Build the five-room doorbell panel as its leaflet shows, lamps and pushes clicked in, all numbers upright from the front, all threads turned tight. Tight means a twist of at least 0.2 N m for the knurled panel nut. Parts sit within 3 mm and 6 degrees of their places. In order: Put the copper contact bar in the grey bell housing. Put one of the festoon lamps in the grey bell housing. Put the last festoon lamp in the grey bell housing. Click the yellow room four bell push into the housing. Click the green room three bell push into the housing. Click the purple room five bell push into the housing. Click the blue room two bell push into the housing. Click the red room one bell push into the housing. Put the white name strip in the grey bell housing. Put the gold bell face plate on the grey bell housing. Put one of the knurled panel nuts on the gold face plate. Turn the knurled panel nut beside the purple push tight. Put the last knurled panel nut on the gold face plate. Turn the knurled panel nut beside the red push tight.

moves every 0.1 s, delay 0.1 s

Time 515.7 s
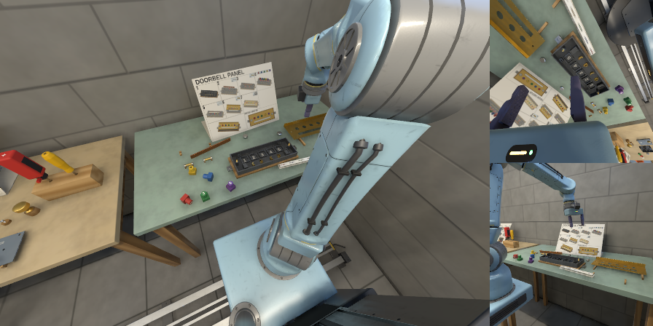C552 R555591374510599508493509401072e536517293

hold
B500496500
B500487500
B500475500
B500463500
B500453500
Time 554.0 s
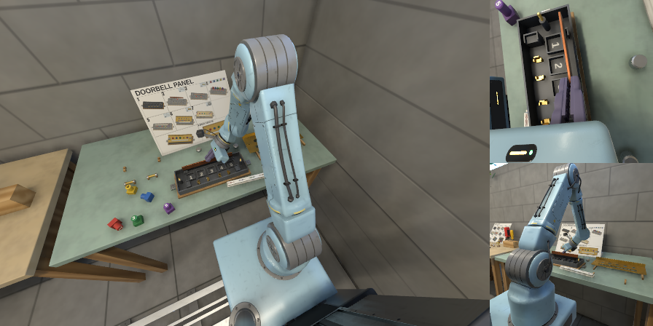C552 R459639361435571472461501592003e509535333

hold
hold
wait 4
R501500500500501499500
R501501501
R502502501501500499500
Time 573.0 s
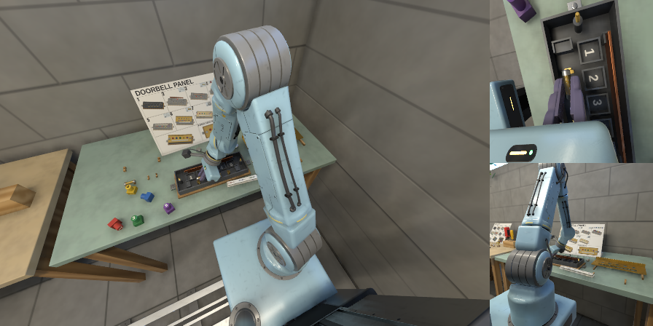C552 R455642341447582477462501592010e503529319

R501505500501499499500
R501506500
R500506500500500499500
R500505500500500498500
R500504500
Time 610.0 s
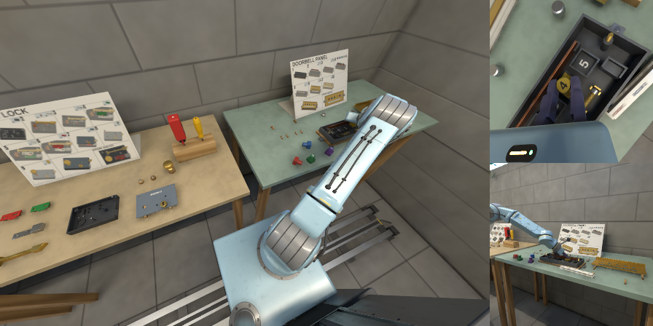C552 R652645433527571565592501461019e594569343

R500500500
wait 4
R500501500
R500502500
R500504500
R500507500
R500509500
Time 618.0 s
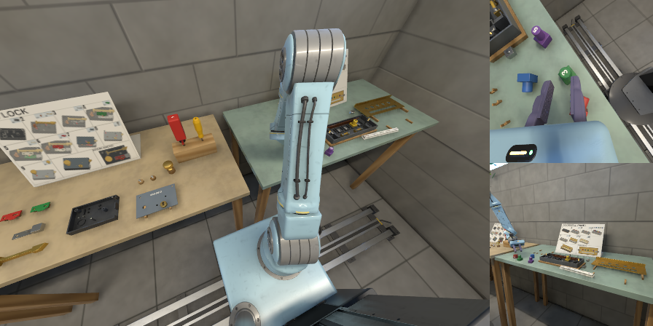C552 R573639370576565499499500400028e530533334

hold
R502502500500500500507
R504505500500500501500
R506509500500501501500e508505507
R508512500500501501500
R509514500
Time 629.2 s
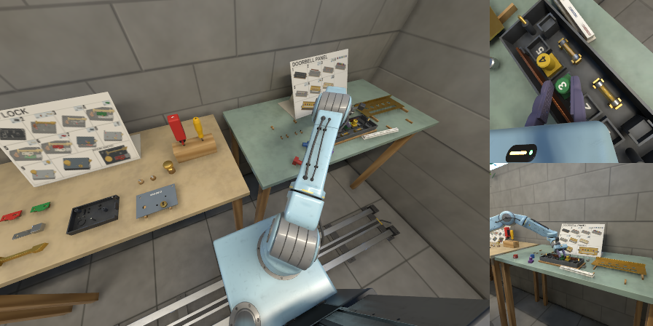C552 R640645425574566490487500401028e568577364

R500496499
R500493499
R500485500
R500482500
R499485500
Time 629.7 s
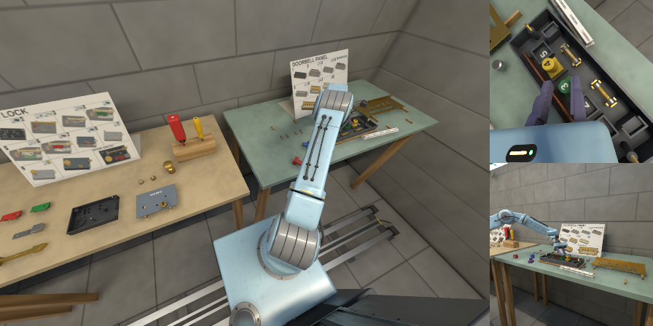C552 R640640425574566490487500401028e568575363

R498490497500499500500
R493495491500497500500
R486498484500494500500
R479499477500491499500
R476500472500489499500
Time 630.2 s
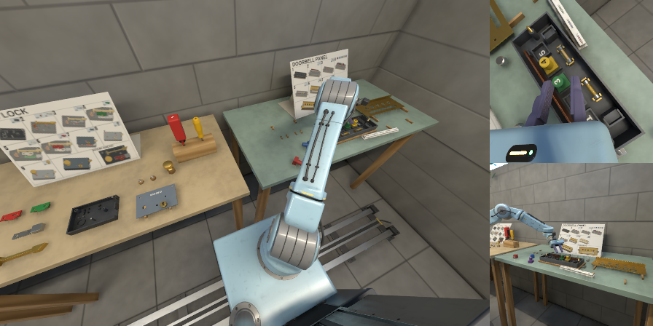C552 R636636420575566495494500400028e565566359

R473500469499488500500
R470500465499486500500e481463474
R467500463500486500500
R467500461500486500500
R468501463499486500500
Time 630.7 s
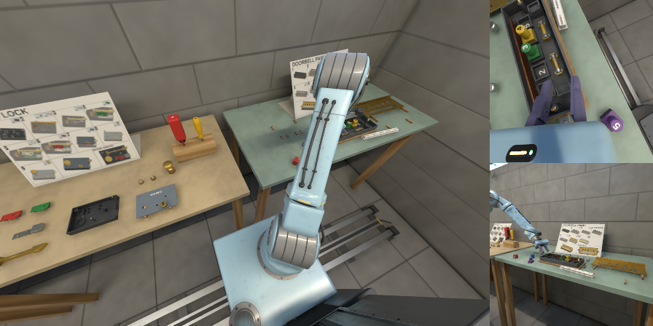C552 R619636401575565515520500402028e554545346

R469501463499486500500
R469501464500486500500
R472502468500488500500
R480503477500491500500
R488506486500495500500
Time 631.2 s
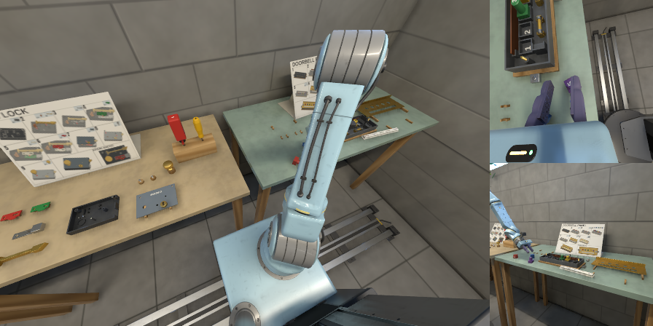C552 R603636382568565533544499410028e546532332

R496508494500498500500
R499508499
hold
hold
hold
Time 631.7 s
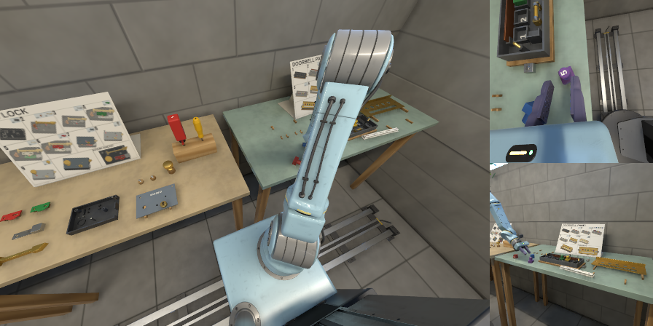C552 R601639379567565535547499412028e548532331

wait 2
R502502501500500500507
R503506503
R505510504500500501500
R507512504
R508513505500500501500
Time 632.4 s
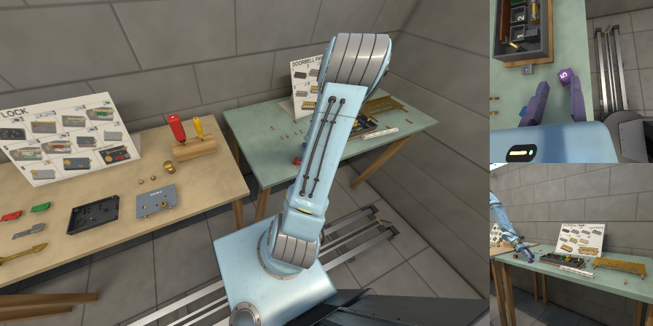C552 R602642380567566535547500412035e549534333

R507513505
R507511504
R506509503
R503506503
hold
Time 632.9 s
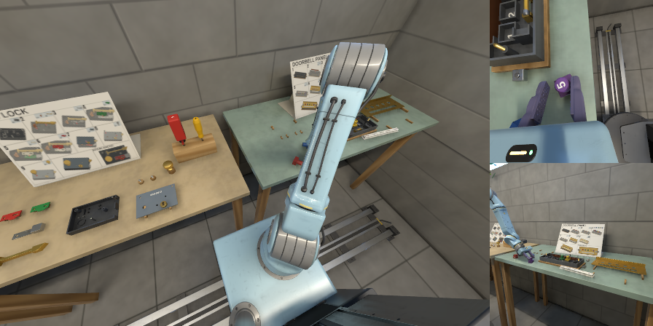C552 R606648383566566535547500412035e554539338

R500500501
R500500501
hold
hold
hold
R500500500500500500475
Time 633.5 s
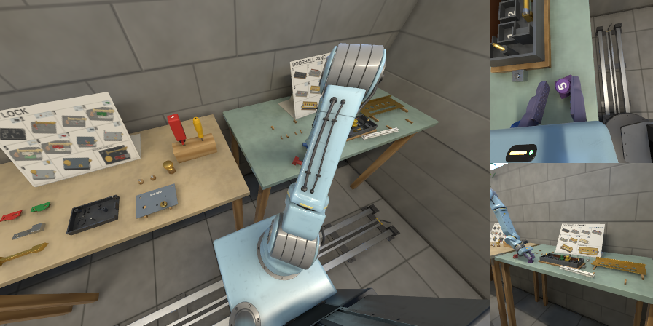C552 R606649383566566535547500412035e554539339

hold
hold
hold
hold
hold
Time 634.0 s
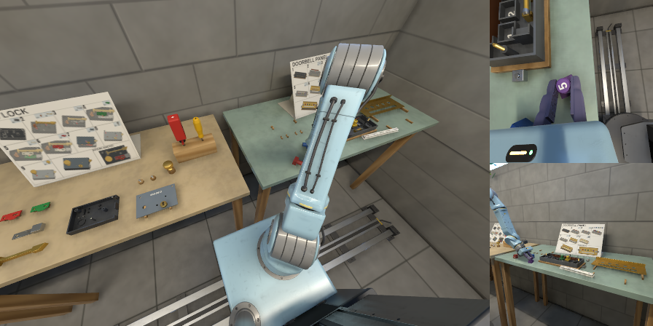C552 R606649383566566535547500412020e554539339

R500497500
R500492500
R500483500
R500473500
R503468503
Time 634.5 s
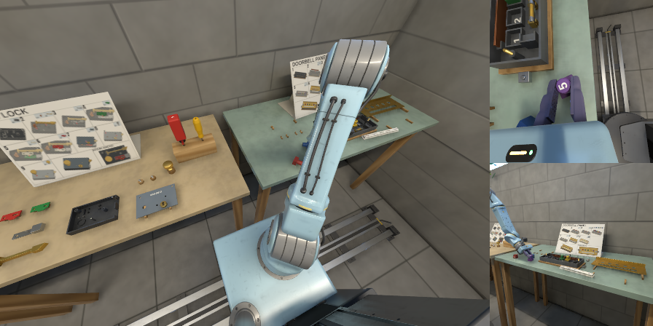C552 R606643383566566535547500412019e552537336

R509469509500502500500
R520477518500504500500e495498498
R530487527500506500500e502509514
R538494533500507500500e508518524
R541497538500507499500e517523527
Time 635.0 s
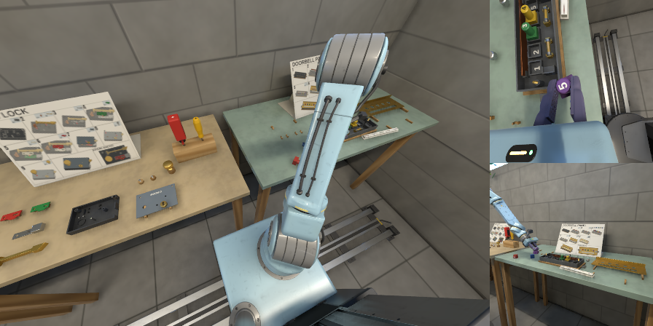C552 R617631393568566530541500409019e548534333

R544499539500508499500e525527526
R545500539500508500500e531530523
R543500538501508500500e534532520
R541499536501508500500
R538500534500507500500
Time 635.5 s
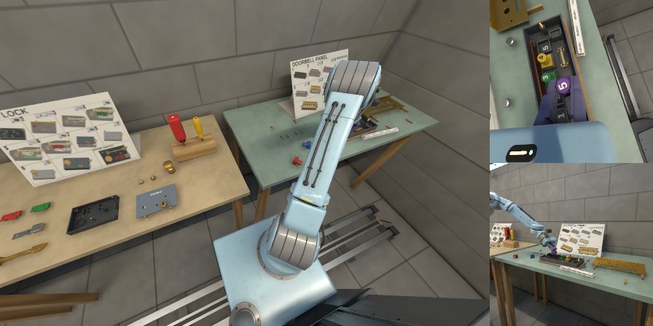C552 R640631414572566520526500404019e563549347

R534501530500506500500
R531501527500506499500
R528501524500505499500
R524504522500504500500
R521507518501504500500
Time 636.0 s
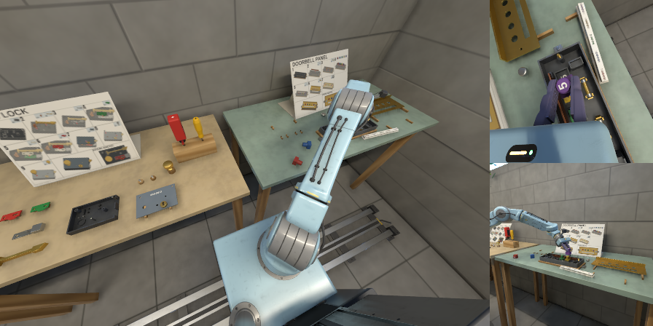C552 R657631430574566511516499401019e577571357

R513514511
R506520505500501499500
R502516502
R500511501
R500505500
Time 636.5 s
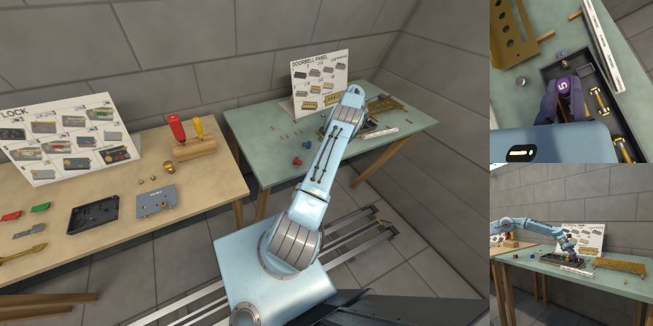C552 R662639434575565509512500401019e582588362

hold
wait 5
R500501500
R500502500
R500503501
R500504501500500501500
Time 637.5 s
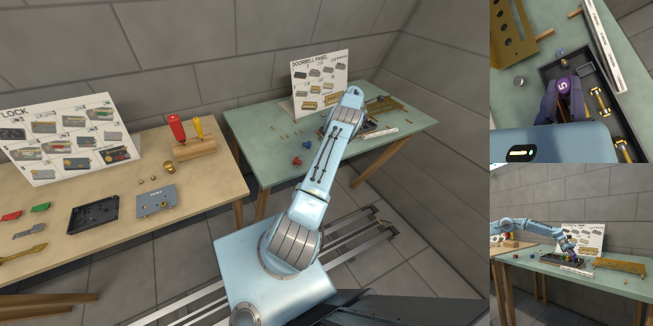C552 R662640434575565509512500401019e582588362

R500505501
R501504501501499500500
R500504501
R500503500
R500502500
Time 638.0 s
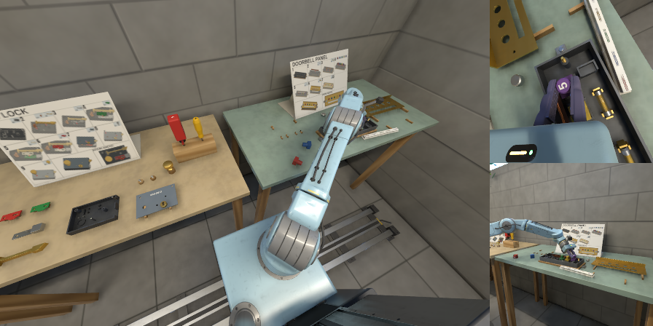C552 R662642435574566510513501401019e582589362

R500502500
R500503500
hold
hold
hold
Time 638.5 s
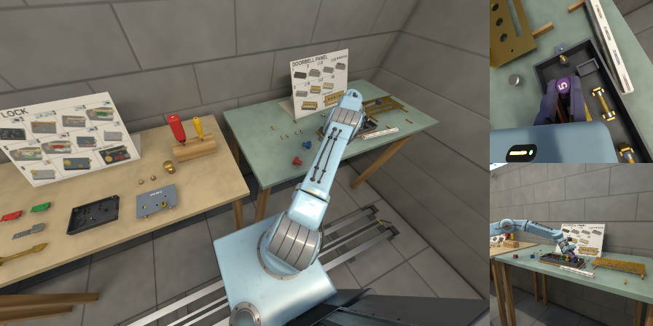C552 R662644435574566510513501401019e582590362

R500501500
R500502500
R500504500
R500505500
R500506500
R500507500
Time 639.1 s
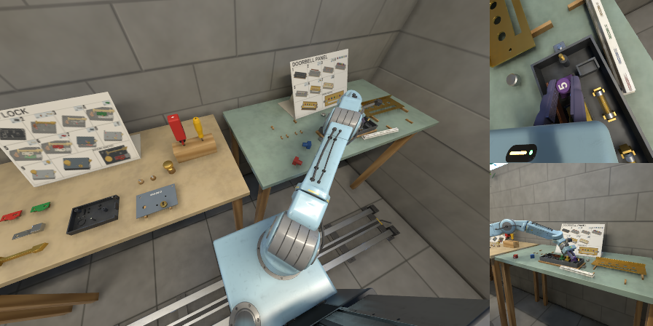C552 R662645435575566511513501401019e582591362

R500508500
R500509500
hold
hold
R500507501
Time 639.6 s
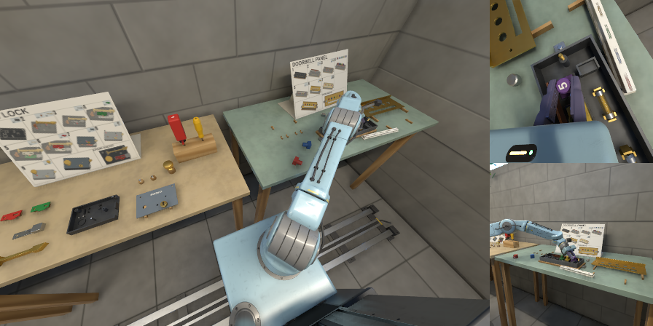C552 R663645435575565511513501401019e582590363

R500505500
R500504500
R500503500
R500501500
R500500500
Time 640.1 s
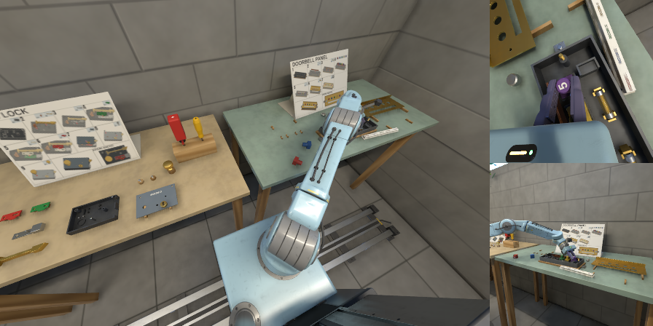C552 R662645435575566511513501401019e582591362

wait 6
R500502500
R500504500
R500506500
R500508500
R500510500
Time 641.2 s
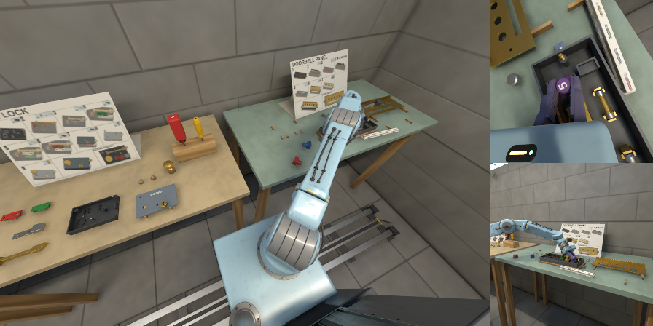C552 R662645435575565511513501401019e582591363

R500511500
R501512500
hold
hold
R500509500
R500506500
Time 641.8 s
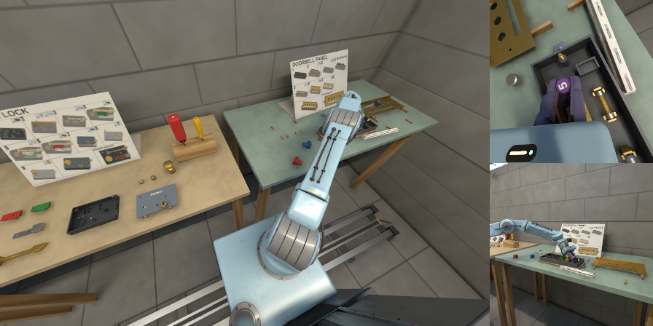C552 R663645435575565511513501401019e582591363

R500504500
R500502500
R500500500
R500499500
hold
hold
hold
hold
hold
R500498500
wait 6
R500500500
hold
hold
hold
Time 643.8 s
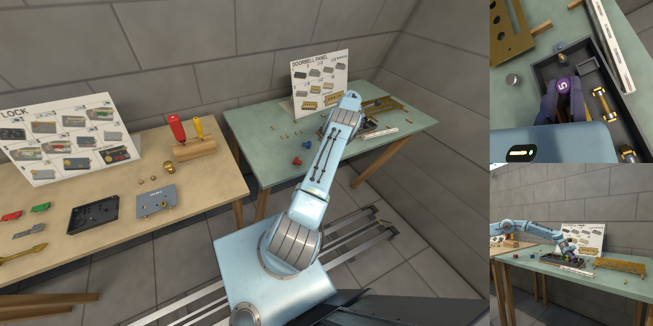C552 R662645435575566510513500401019e582591362

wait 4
R500500500500500500510
R500500500500500500509
hold
hold
hold
R500499500
R500498499
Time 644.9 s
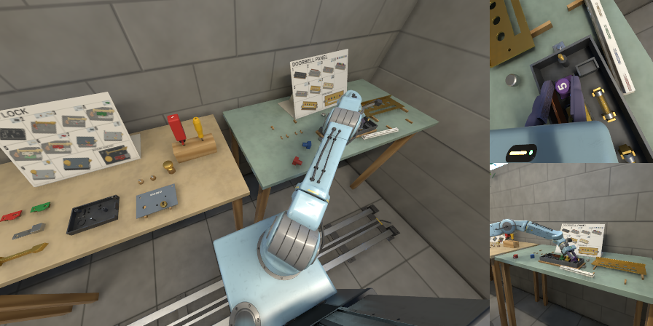C552 R662645435575566510513500401028e582591363

R500498499
R500496499
R500490499
R500483499
R500481500
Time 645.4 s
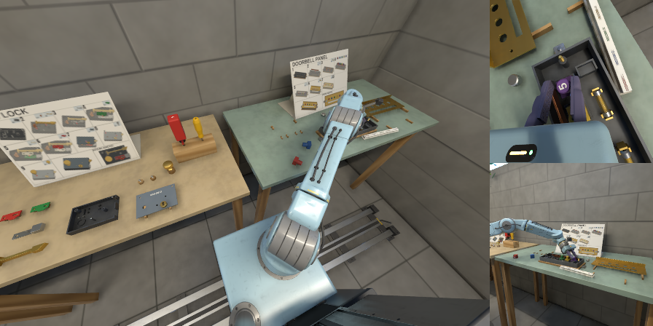C552 R662643434575566510513500401029e582589362

R500484500
R500488500
R500492500
R500496500
hold
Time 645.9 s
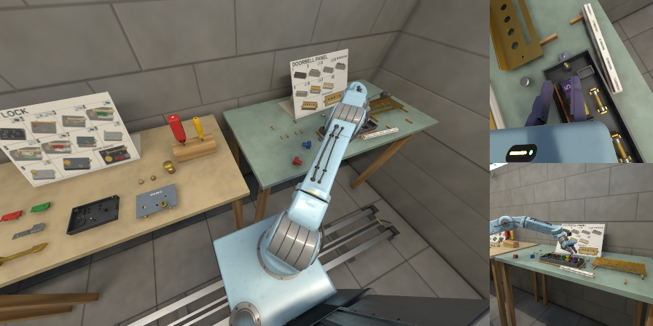C552 R662635434575566510513500401029e582585361

hold
hold
B500496500
B500484500
B500469500
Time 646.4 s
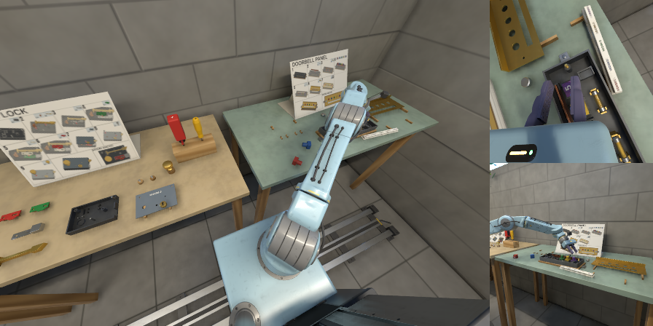C552 R663634434575566510513500401029e582585361

B500456500
B500449500
B500447500
B500449500
B500458500
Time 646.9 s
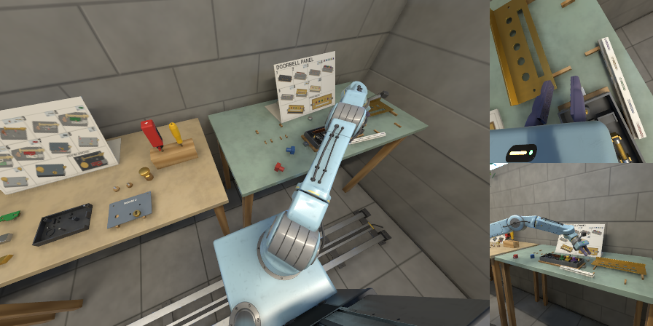C552 R662635434575566510513500401029e579585360

R499499500 B500471500
B500486500
hold
hold
hold
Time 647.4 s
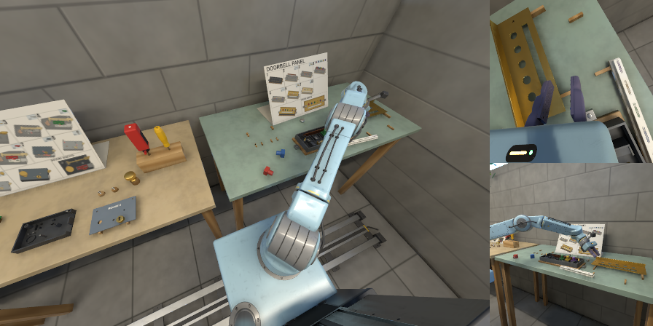C552 R663634434575566510513500401029e582585361

hold
hold
R495500498500504502507
R489501495500508504500
R480502491500515507500
R471502487500522510500
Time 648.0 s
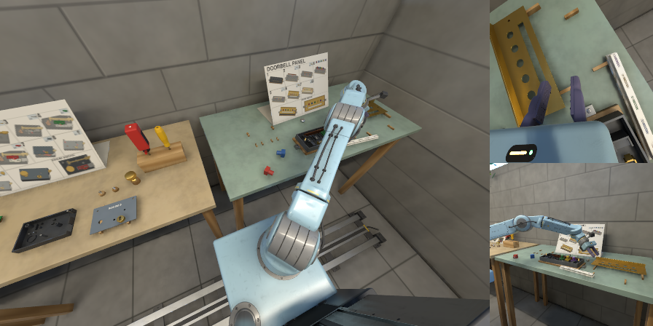C552 R660635433573568506507501400036e581585361

R464502485501526512500
R459502484503529513500
R459502483504530513500
R457503484506531513500
R458502484507531513500
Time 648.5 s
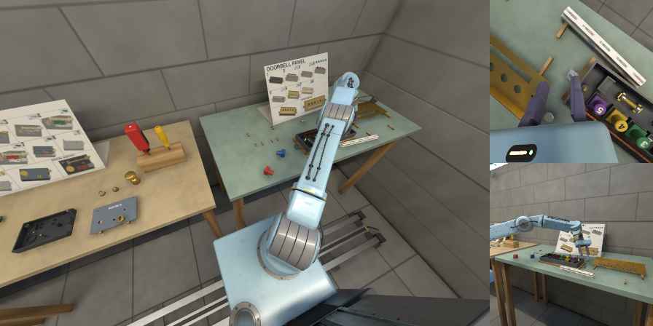C552 R641636425552582478459501409036e575587365

R458501484508530512500
R458502485509530510500
R458501486511531509500
R459501487512530508500
R459501488512530507500
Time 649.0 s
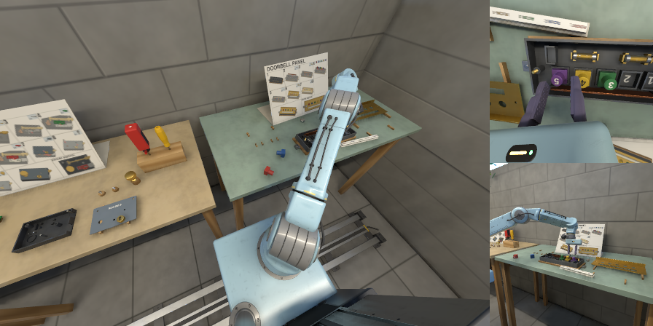C552 R618637417519594472416501446036e571572360

R460500489512530505500
R461500489513530504500
R461500488514530502500
R462500489514530500500
R463500489513529498500
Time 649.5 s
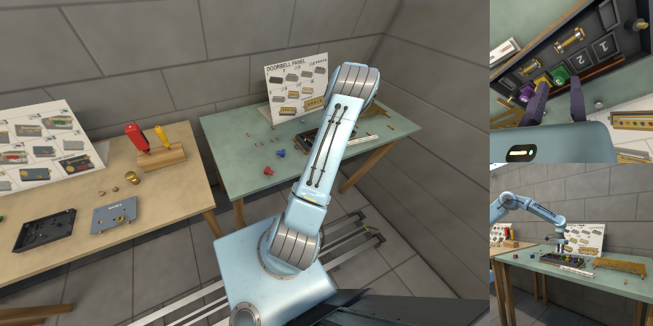C552 R594637409500600495400501506036e561547345

R463500489513530497500
R464500489512530496500
R465500489512529494500
R469499490510526493500
R473499490508524494500
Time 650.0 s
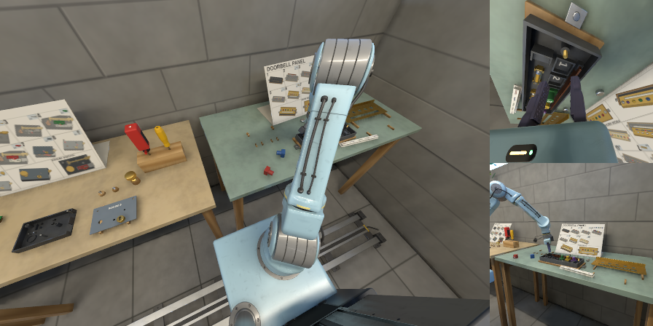C552 R576637404510598515416500554036e545536337

R474500491507523494500e460494493
R474500491506522493500e460497495
R476500491505521492500e459500496
R475500490505521491500e457503496
R473500489504523491500e454506496
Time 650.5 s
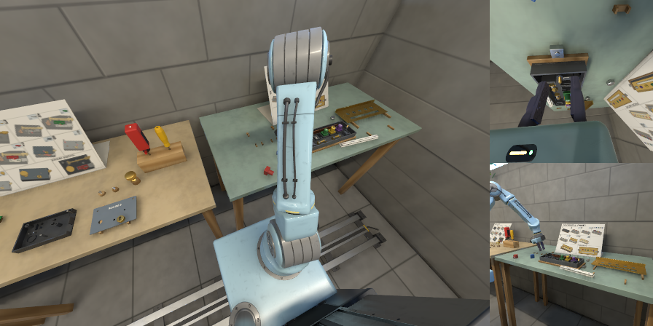C552 R560637398533593519450500586036e517533333

R471500488504525490500e455509497
R469500486503527489500e452513497
R467500484502528488500e448519498
R469500486501526488500e453521500
R473502488500523490500
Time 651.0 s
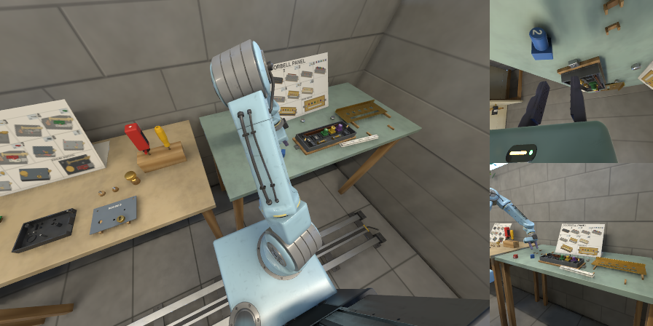C552 R544636390557582502496500600036e491541331

R482509492499516493500
R491515496499508496500
R497514498
R499511499500501500500
R500506500
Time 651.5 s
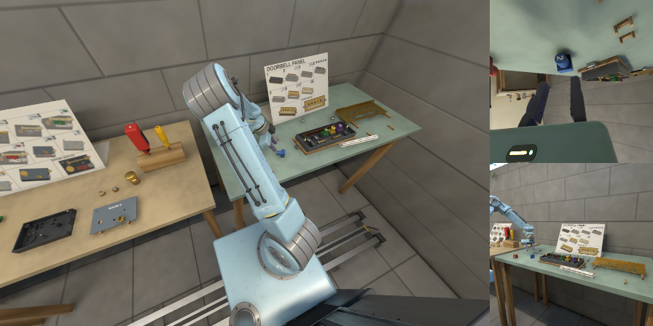C552 R537641387564576489516500599036e483549334

hold
hold
hold
hold
R502503499
R504506499
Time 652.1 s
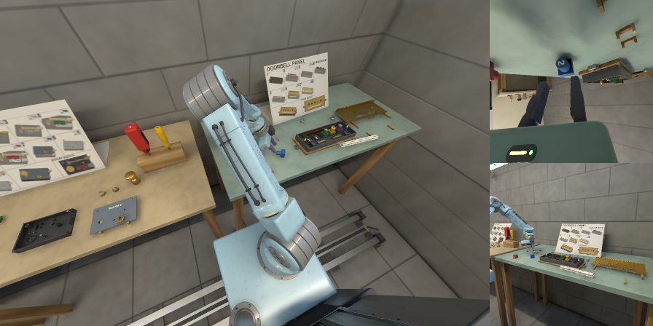C552 R537643387564576489517500599036e483550335

R506509499500499500500
R507512498
R508514498
R508514499
R508513499
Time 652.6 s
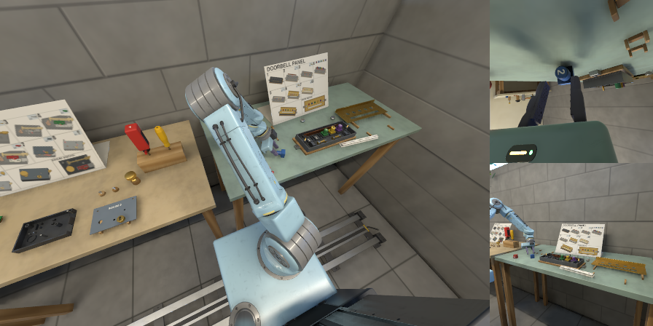C552 R540648386564576490516500599036e483552338

R506510499
R503506498
R501503498
hold
R500500499
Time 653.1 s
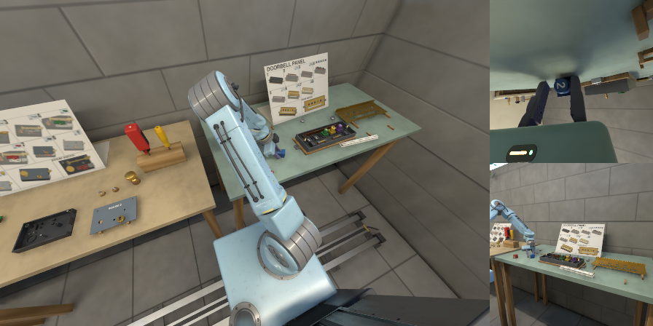C552 R543653385564576490516500599036e483555341

hold
hold
hold
R500500500500499500475
hold
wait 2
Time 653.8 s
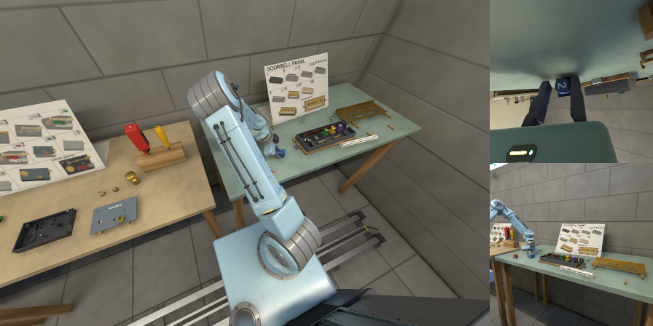C552 R543653385564576490515500599027e483555340

hold
hold
R500498500
R500493500
R500484499
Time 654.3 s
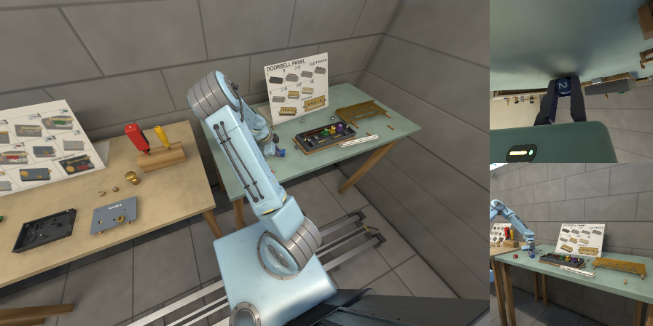C552 R543653385564576490515500599019e483554340

R500475499
R500469500
R500467500500501500500
R500473500
R500482500
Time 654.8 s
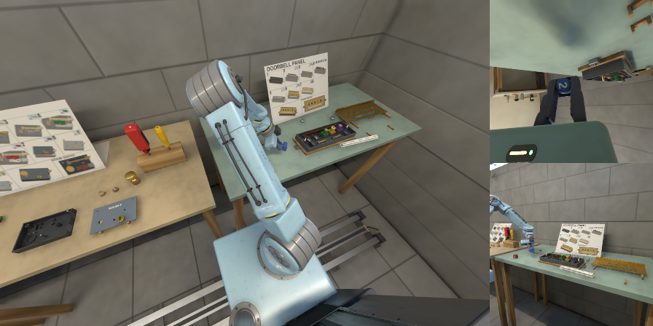C552 R543639385564577490516500599019e486546333

R501490500
hold
hold
hold
hold
